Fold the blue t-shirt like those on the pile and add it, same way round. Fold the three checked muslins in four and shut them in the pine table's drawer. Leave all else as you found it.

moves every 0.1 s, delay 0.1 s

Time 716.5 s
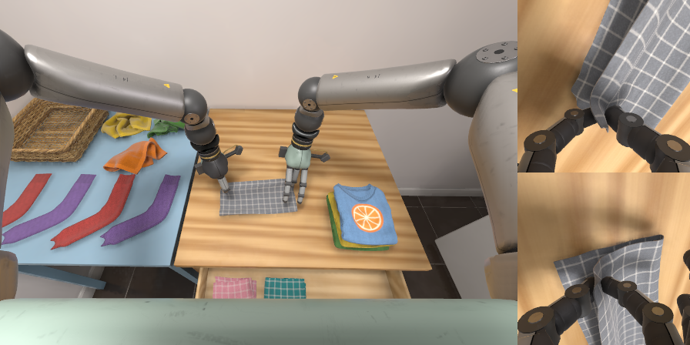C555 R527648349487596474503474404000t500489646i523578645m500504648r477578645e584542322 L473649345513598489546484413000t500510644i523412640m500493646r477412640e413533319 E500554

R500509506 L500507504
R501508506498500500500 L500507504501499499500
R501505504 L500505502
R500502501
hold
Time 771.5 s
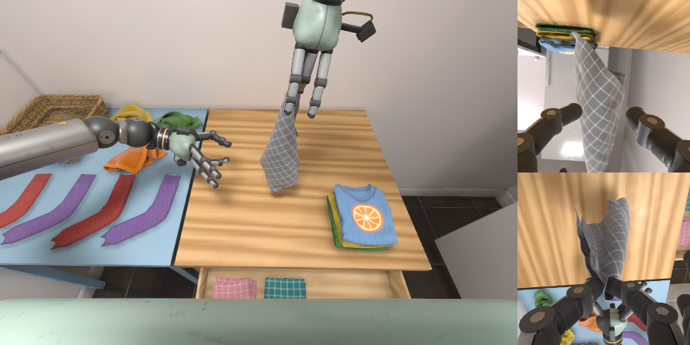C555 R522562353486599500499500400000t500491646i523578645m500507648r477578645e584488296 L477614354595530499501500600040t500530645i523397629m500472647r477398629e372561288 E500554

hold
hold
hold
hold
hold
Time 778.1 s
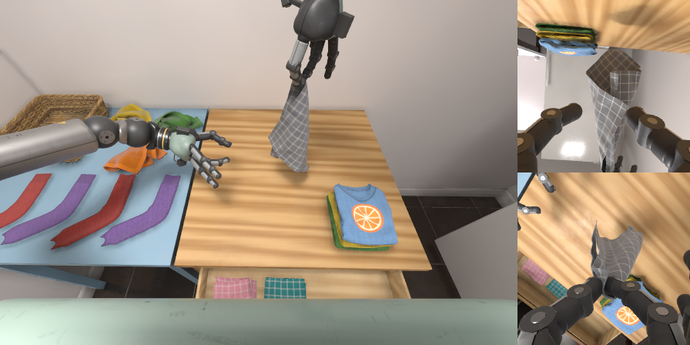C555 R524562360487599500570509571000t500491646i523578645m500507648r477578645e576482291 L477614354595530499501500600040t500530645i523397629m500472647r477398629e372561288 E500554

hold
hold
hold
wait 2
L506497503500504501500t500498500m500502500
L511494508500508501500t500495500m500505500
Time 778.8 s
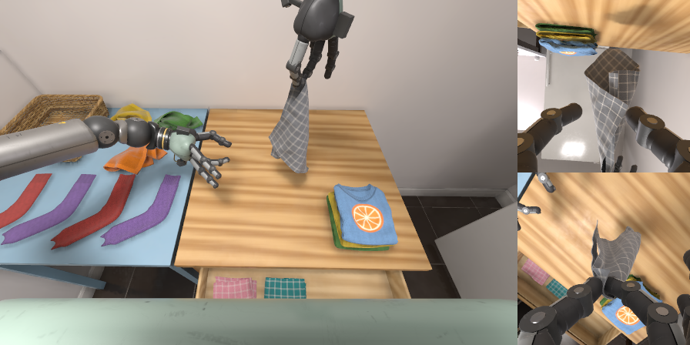C555 R524562360487599500570509571000t500491646i523578645m500507648r477578645e576482291 L477614354595530499501500600040t500530645i523397629m500472647r477398629e372561288 E500554

L513493510500509501500t500496499i500501501m500506498r500501501
L512494510500510501500t500499500i500499500m500502500r500500499
L512494509500510502500t500499500m500502500r500500499
L512493509501509502500t500496499i500502502m500505499r500501501
L513493509501510501500t500499500i500501500m500501500r500499500
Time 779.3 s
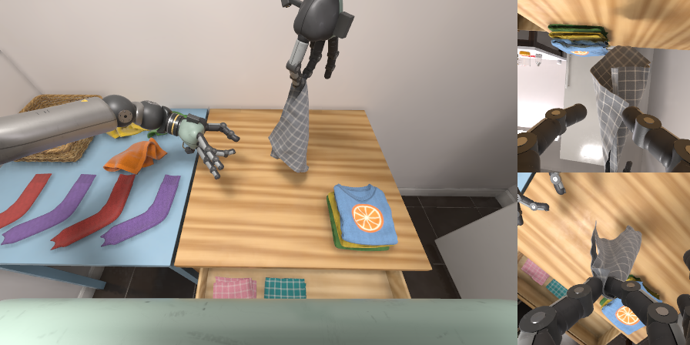C555 R524562360487599500570510571000t500491646i523578645m500507648r477578645e576482291 L483611359593532483518500598032t500526645i523397629m500477646r477398630e382558301 E500554

L513494509500510501500t500499500m500499500
L513494509500509501500i500498498
L513494509501509501500i500498498
L514494507501509501500
L515495504500508502500
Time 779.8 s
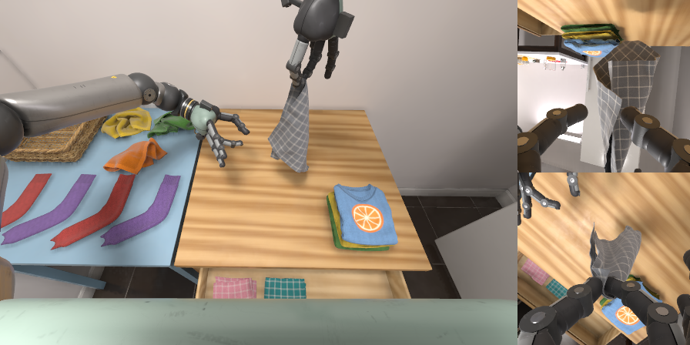C555 R524562360487599500570509571000t500491646i523578645m500507648r477578645e576482291 L489609364588534468534500594030t500525645i523401632m500478646r477397629e397553313 E500554

L515495503500507502500
L515494503501507501500i500497498
L515494503501507501500
L516495503500507501500i500496496
L516495503500508501500
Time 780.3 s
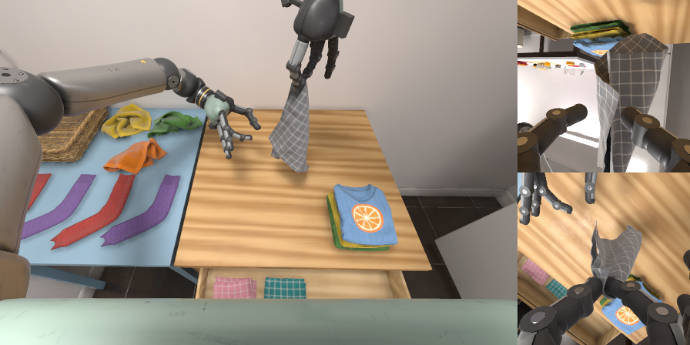C555 R524562360487599500570509571000t500491646i523578645m500507648r477578645e576482291 L496606367582536455548500588030t500525645i523400632m500477646r477397629e412549320 E500554

L515496501501507501500i500498498
L514499497501504500500
L512503492
L511505490
L511505491
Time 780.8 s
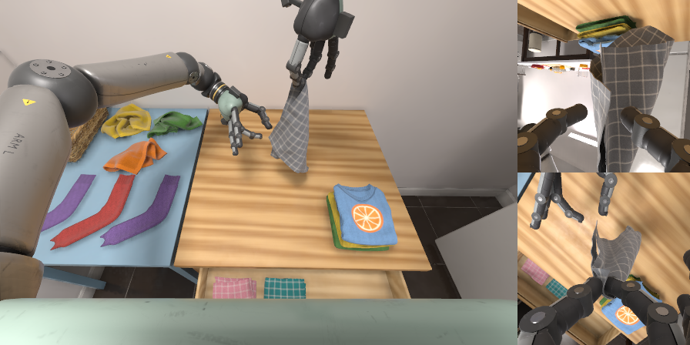C555 R524562360487599500570510571000t500491646i523578645m500507648r477578645e575482291 L504605367576538446558500582030t500525645i523397629m500477646r477397629e423549324 E500554

L512505490
R501499499 L511505491
L507503494
hold
hold
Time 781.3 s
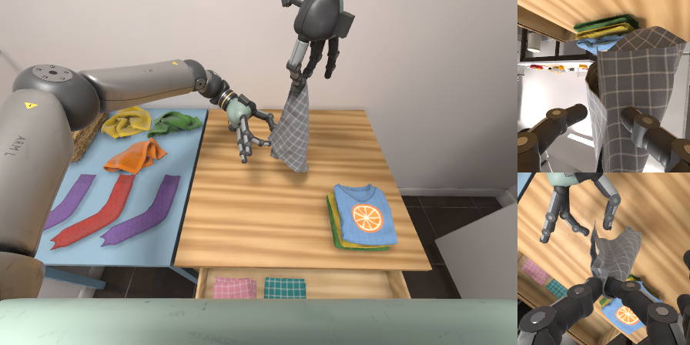C555 R524562360487599500570510571000t500491646i523578645m500507648r477578645e575482291 L510608363576537447558500582030t500525645i523397629m500477646r477397629e423551324 E500554

hold
hold
hold
hold
hold
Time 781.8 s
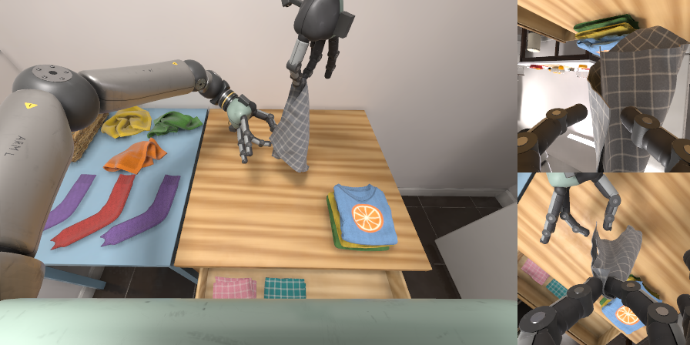C555 R524562360487599500570510571000t500491646i523578645m500507648r477578645e576482291 L511608362576537447557500582030t500525645i523397629m500477646r477397629e423551324 E500554

L499499498
L498499498
hold
hold
hold
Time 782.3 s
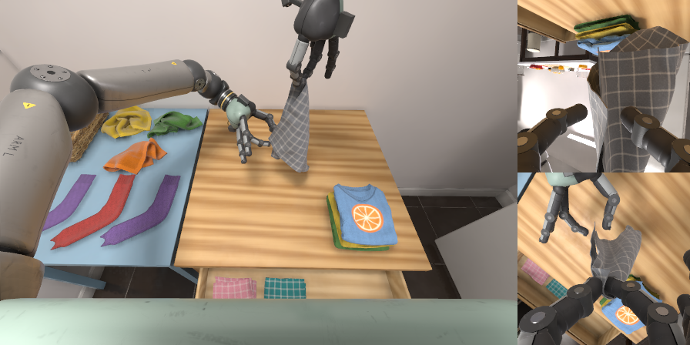C555 R524562360487599500570510571000t500491646i523578645m500507648r477578645e576482291 L510608362576537447557500582030t500525645i523397629m500477646r477397629e423550324 E500554

hold
Lt500498500m500502500
Lt500496500m500504500
Lt500496500
Lt500496500m500504500
Lt500496500m500504500
Lt500496500m500504500
Lt500496500m500504500
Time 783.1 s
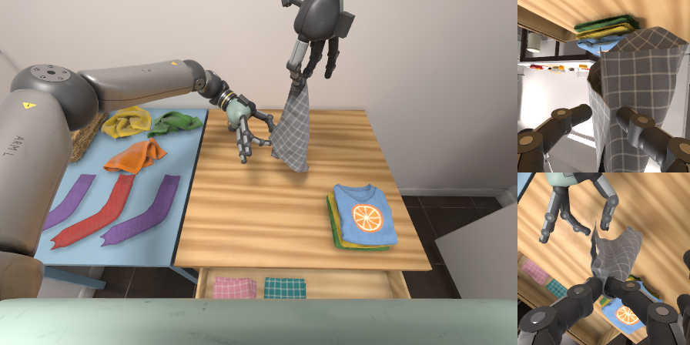C555 R524562360487599500570510571000t500491646i523578645m500507648r477578645e576482291 L510608362576537447557500582020t500520645i523397629m500482646r477397629e423550324 E500554

Lt500496500m500504500
Lt500496500m500504500
Lt500496500m500504500
Lt500496500m500504500
Lt500496500m500504500
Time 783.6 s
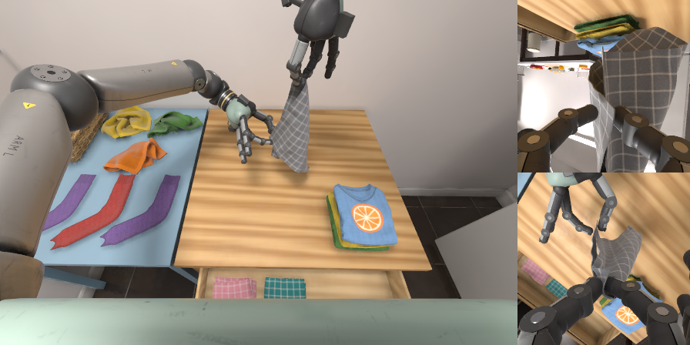C555 R524562360487599500570510571000t500491646i523578645m500507648r477578645e576482291 L510608362576537447557500582009t500515645i523397629m500488646r477397629e423550324 E500554

Lt500496500m500504500
Lt500496500m500504500
Lt500496500m500504500
Lt500496500m500505500
Lt500495500m500506500
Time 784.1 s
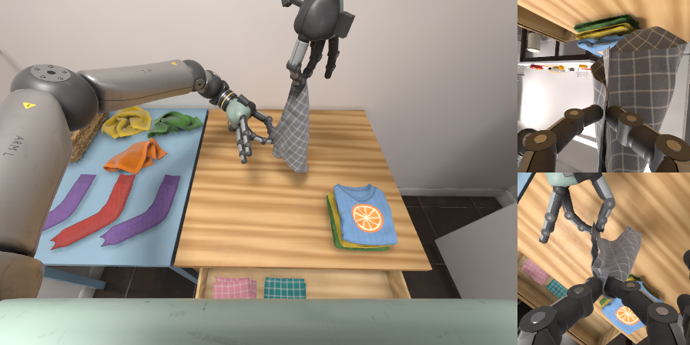C555 R524562360487599500570510571000t500491646i523578645m500507648r477578645e576482291 L510608362576537447557500582001t500510645i523397629m500492647r477397629e423550324 E500554

Lt500494499m500507499
Lt500496498m500506497
Lt500491496i500503503m500512494r500502501
Lt500488495i500506505m500517492r500505504
Lt500488495i500506505m500518492r500506505
Li500506505r500506505
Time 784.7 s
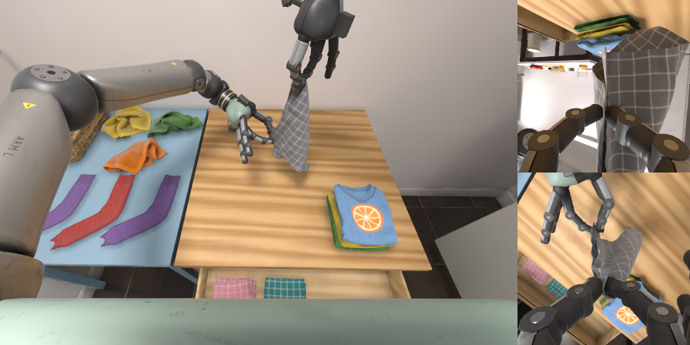C555 R524562360487599500570510571000t500491646i523578645m500507648r477578645e576482291 L510608362576537447557500582000t500510646i523401632m500492648r477401632e423550324 E500554

Li500506505r500506505
Li500507505r500507505
Li500507505r500507505
Li500506504r500507504
Li500506504r500506504
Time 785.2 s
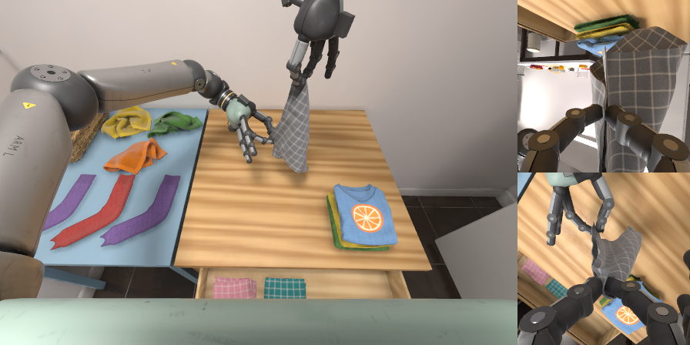C555 R524562360487599500570510571000t500491646i523578645m500507648r477578645e576482291 L510608362576537447557500582000t500510646i523409639m500492648r477409639e423550324 E500554

Lr500505503
Lr500505502
Lr500502501
Lr500502501
Lr500504502
Lr500503501
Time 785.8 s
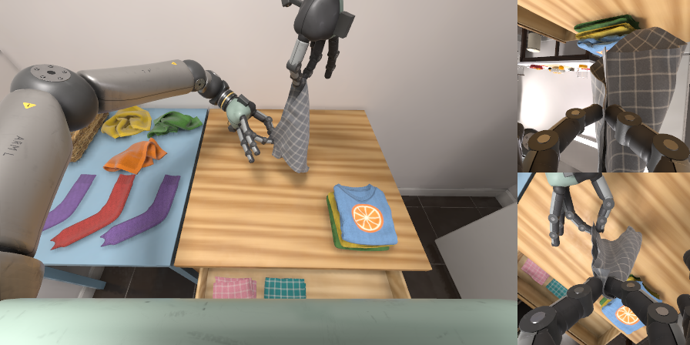C555 R524562360487599500570510571000t500491646i523578645m500507648r477578645e576482291 L510608362576537447557500582000t500510646i523415642m500492648r477417643e423550324 E500554

hold
Lr500502501
Lr500502501
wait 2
R501501498500507501500 L495498498501498503500
R501502497499514501500 L489496496503497505500
R501502496498516500500 L487495496504496506500
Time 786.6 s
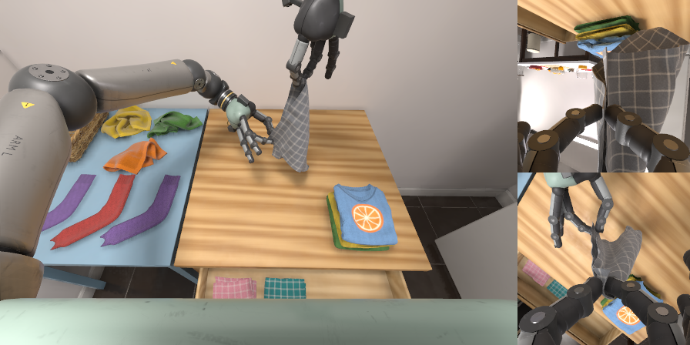C555 R524562360487599500571510570000t500491646i523578645m500507648r477578645e577482291 L510609362576538447557500582000t500510646i523415642m500492648r477422645e421549323 E500554

R501502496498516500500 L487496496504496506500
R501502497498516500500 L486497496504496507500
R502503497498516500500 L487497496504496507500
R502503497498516500500 L488496496504496506500
R502502497498516501500 L488496496504496506500
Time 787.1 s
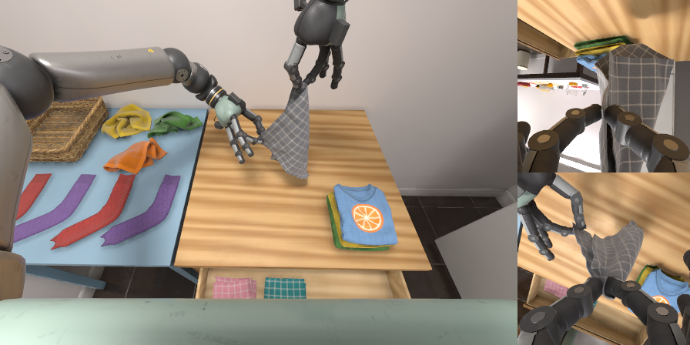C555 R525564359486599501589512545000t500491646i523578645m500507648r477578645e580484293 L503607361574550456550501586000t500510646i523415642m500492648r477422645e411541320 E500554

R502502497498515501500 L488495496503496507500
R502503497497515500500 L489493496503496507500
R501503497497516500500 L489493496503497506500
R501502497498516500500 L488494496503496506500
R501502497498516500500 L489494496503496507500
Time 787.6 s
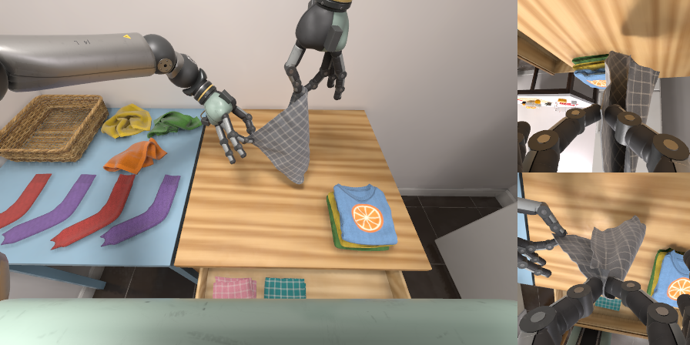C555 R526566358485599500598514512000t500491646i523578645m500507648r477578645e583487295 L495605360570563466543501590000t500510646i523415642m500492648r477422645e404533315 E500554

R502503497498516500500 L489494496503496507500
R502503497498515500500 L490493496503496507500e498484494
R502502497498515500500 L490492497503496507500
R502502497498516500500 L491491497503496507500
R501502497497516500500 L491492496502496507500
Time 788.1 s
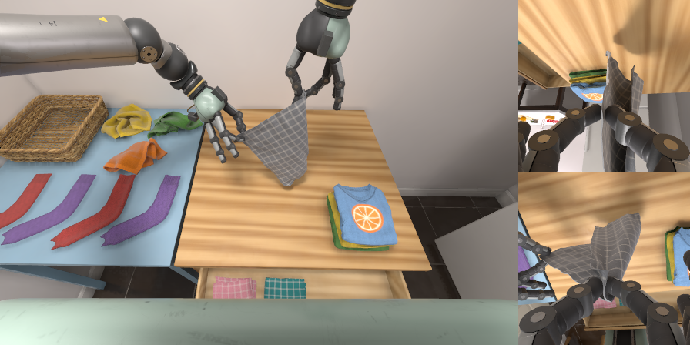C555 R526568357486599501597514481000t500491646i523578645m500507648r477578645e586489296 L489602359564573476535500594000t500510646i523415642m500492648r477422645e400525310 E500554

R501502497497516500500 L491491496502496507500
R501503498498516500500 L492490496502496507500
R502503497498515500500 L492490496502496507500
R502502497498515500500 L492490497502496507500
R502502497498516500500 L492490497502497507500
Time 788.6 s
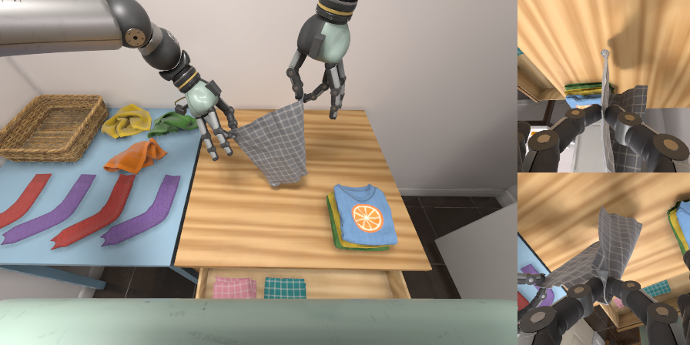C555 R527569357486599501588513455000t500491646i523578645m500507648r477578645e588492298 L484598357556581483528500596000t500510646i523415642m500492648r477422645e398518306 E500554

R501502497498516500500 L493489497502496507500
R501503497498516500500 L494488496502496507500
R502503497498516500500 L495488496502496507500
R502502497498516500500 L495488496501496508500
R502502497497516500500 L495488497501496508500
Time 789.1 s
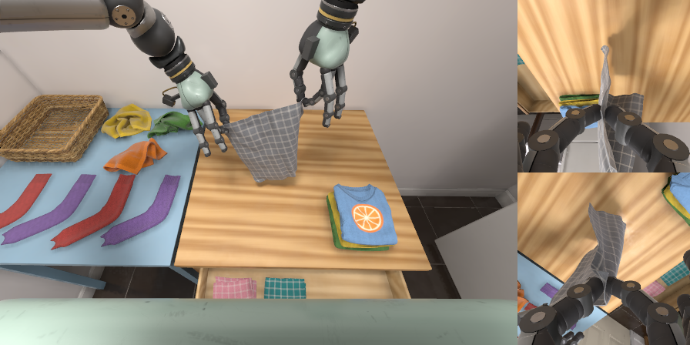C555 R528571356486599501568510428000t500491646i523578645m500507648r477578645e590495299 L480592356545589491520500598000t500510646i523415642m500492648r477422645e398511303 E500554

R502502497497515500500 L495488497501496507500
R501503498498515500500 L496488497501496507500
R501503497498516500500e500500499 L497487497501496507500
R501502497498516500500e499495496 L498487496501496507500
R501501497498516500500 L499486496501496507500
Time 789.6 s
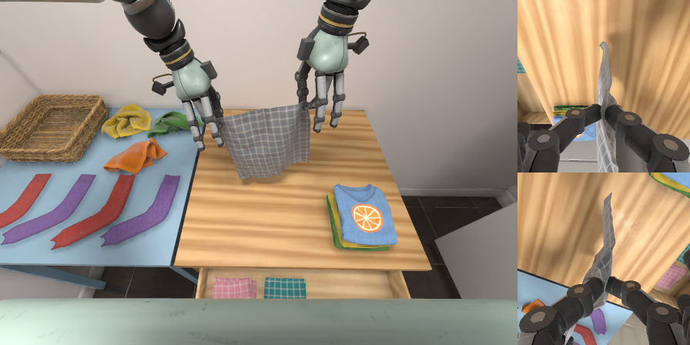C555 R528573355486599500543506410000t500491646i523578645m500507648r477578645e591496300 L477585355533594496512500599000t500510646i523415642m500492648r477422645e402503300 E500554

R501502497498516500500 L499485497500496508500
R502503498498515501500 L499486497500496508500
R502503498498515501500 L500486497501496507500
R502503497498516500500 L500486497501496507500e518485496
R501502497498515500500 L499487497500496507500
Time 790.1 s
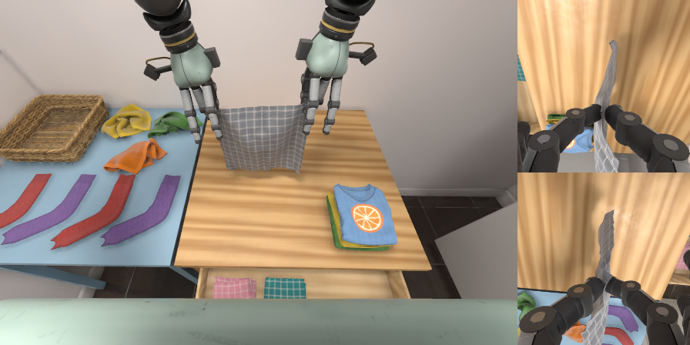C555 R529575354485599501514503401000t500491646i523578645m500507648r477578645e593498300 L476578354520598499504500600000t500510646i523415642m500492648r477422645e409496299 E500554

R500500497499509500500 L499492497
L500497498500499501500
hold
hold
hold
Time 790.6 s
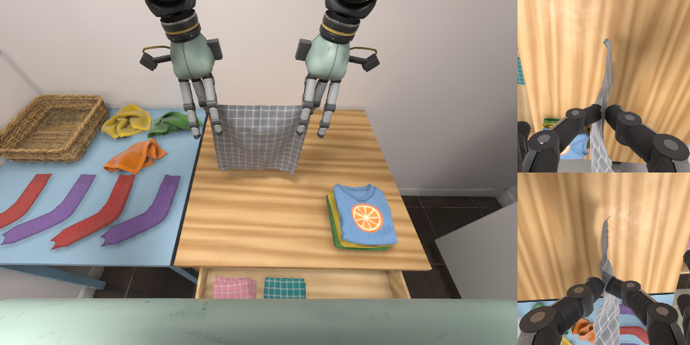C555 R529575354486599501500501400000t500491646i523578645m500507648r477578645e594499301 L475575354514599500500500600000t500510646i523415642m500492648r477422645e413492297 E500554

hold
hold
hold
hold
R499500499
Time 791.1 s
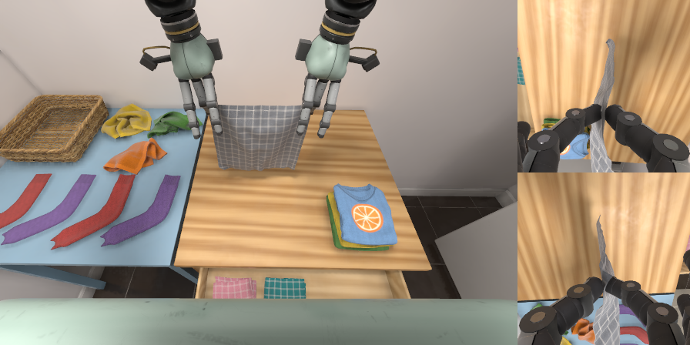C555 R529575354486599501500501400000t500491646i523578645m500507648r477578645e594499301 L475575354514599500500500600000t500510646i523415642m500492648r477422645e413492297 E500554

hold
R499499499
hold
hold
hold
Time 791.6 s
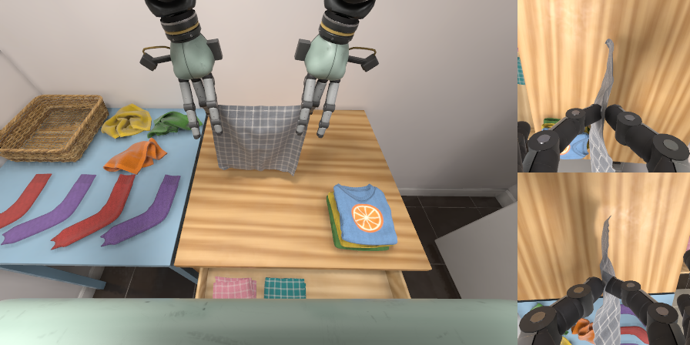C555 R529575354486599501500501400000t500491646i523578645m500507648r477578645e594499301 L475575354514599500500500600000t500510646i523415642m500492648r477422645e413492297 E500554

R501508506505501500500 L499508506505500501500
R502517513510502500500 L498517514511499501500
R502520515511502500500 L498521516513499500500
R501519516511502500500e505507503 L498520516512499500500
R501519516510502499500 L499519517510499500500
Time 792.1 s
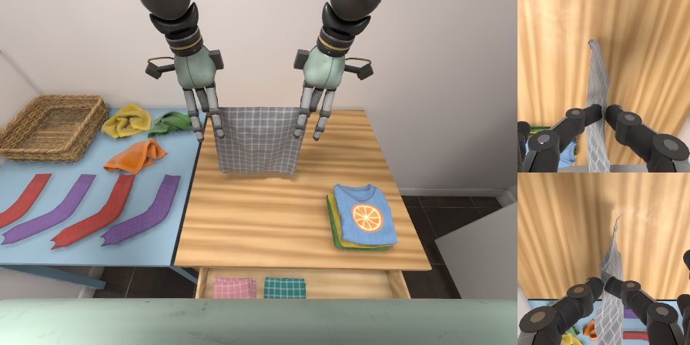C555 R529581359486598512498512401000t500491646i523578645m500507648r477578645e596502302 L475581359513598512499488599000t500510646i523415642m500492648r477422645e411495299 E500554

R501517517508501500500 L499518517508499500500
R501518518506501500500 L499517518506499500500
R501518519505501500500 L500517519505499500500
R500517517504501500500 L500517518504499500500
R500516512503500500500 L500516513504500500500
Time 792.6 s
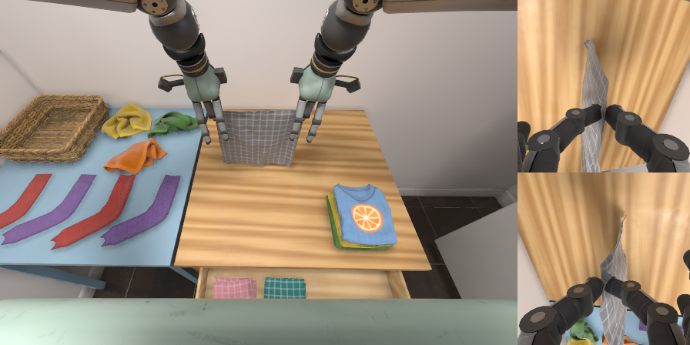C555 R530591369487596525496525403000t500491646i523578645m500507648r477578645e596507305 L474591369513596525497475597000t500510646i523415643m500492648r477422645e411500304 E500554

R500514497502500500500 L500515497
R500513482 L500513481e494503499
R500512474501500500500 L500511473e492501497
R500512473 L499511473e492502498
R499512474 L499513475e493504499
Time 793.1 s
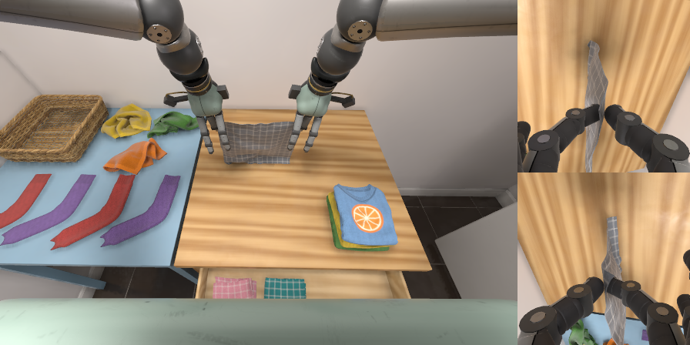C555 R530600367487595529495529404000t500491646i523578645m500507648r477578645e599511306 L475600367513595529497471596000t500510646i523415643m500492648r477422645e409503304 E500554

R499513476 L500514476e494505500
R500513476 L500514476e495504500
R500512475499500500500 L500513475499500500500e495504500
R500512474498500500500 L500512475e496504501
R500513475 L500512475498500500500e496503501
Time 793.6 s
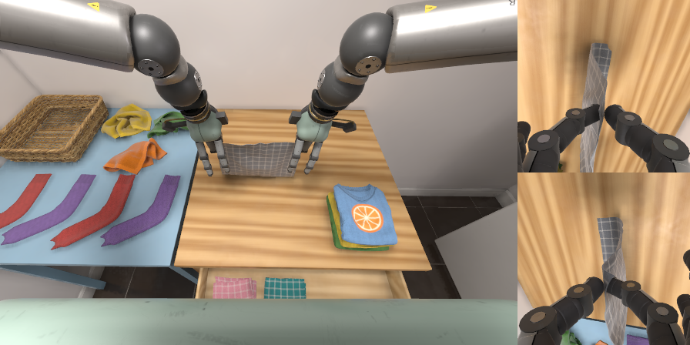C555 R530608354487595529495528404000t500491646i523578645m500507648r477578645e602513305 L474608354513595529497471596000t500510646i523415643m500492648r477422645e405505304 E500554

R500513476498499500500 L499513476
R500514476498499500500 L499514476498500500500
R499513476498500500500e501504502 L500513476498501500500e494512504
R500513476498500500500e500503502 L500513476498501500500e492517506
R500512475498500500500 L499513475498500500500
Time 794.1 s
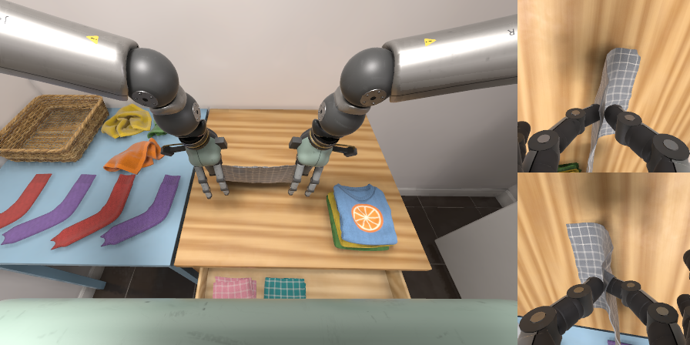C555 R530615342487596526496525403000t500491646i523578645m500507648r477578645e604515306 L474615342513596526497474596000t500510646i523415643m500492648r477422645e403508305 E500554

R500512475497500500500 L500513475497500500500
R500512475496499500500 L500512475496501500500
R500512475496499500500 L500512475496501500500
R500512475496499500500 L500511475496500500500
R500511475496499500500 L500511475496500500500
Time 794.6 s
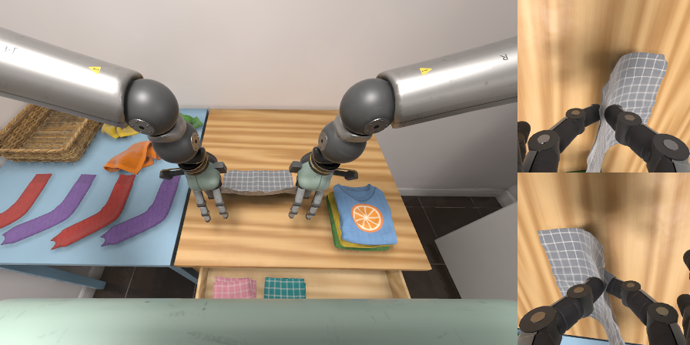C555 R530623327487597520497519402000t500491646i523578645m500507648r477578645e604519307 L474623328513597520498480598000t500510646i523415643m500492648r477422645e402514307 E500554

R499511475496500500500e497505504 L499512475496501500500
R499511477497500500500e496505505 L499511477497501500500
R500506485e498504503 L500506486498500500500
R500501494499500500500e500502501
Re501501500
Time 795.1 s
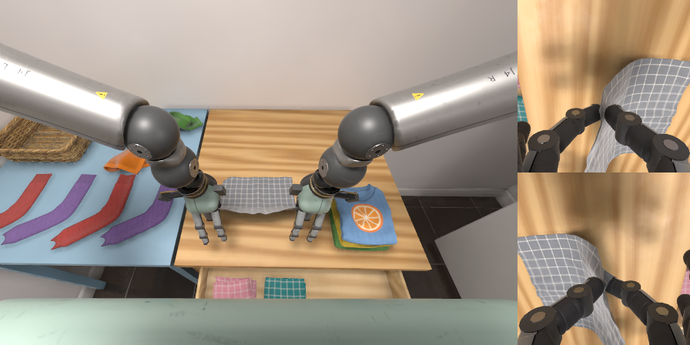C555 R530629316487598514497514401000t500491646i523578645m500507648r477578645e603522309 L474629316513598514499486599000t500510646i523415643m500492648r477422645e403517309 E500554

L500499499
hold
hold
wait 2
R500501508496499500500 L500500508496501500500
R501503517493498501500 L500502517492501500500
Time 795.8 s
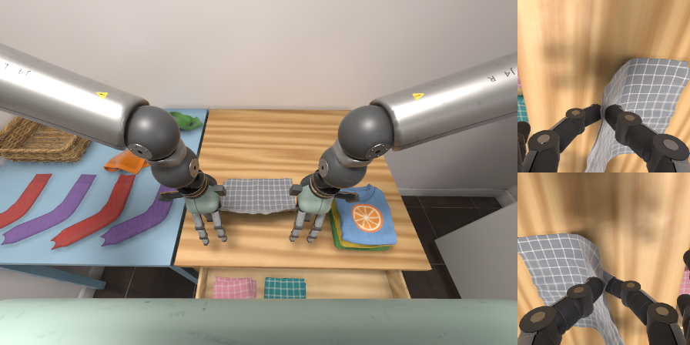C555 R529629316487598513497513401000t500491646i523578645m500507648r477578645e603522309 L474629316513598514499486599000t500510646i523415643m500492648r477422645e403517309 E500554

R501503521491498501500 L499503521491501499500e500505501
R501503521491499500500 L499503521491501499500
R500504520492499500500 L499503520492501500500
R499505519493499500500e490503507 L499505518493501500500
R500507518495499500500 L500506518494501500500
